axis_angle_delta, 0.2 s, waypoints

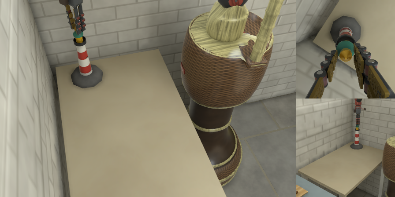R 657 -130 306, 0 0 -100, -69 73 0, 34. Camera 575 983 1086, -13 -64 -76, -98 20 1

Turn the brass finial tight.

position: 0.0 0.0 0.0; rotation: 0.00 0.00 1.00 28.0
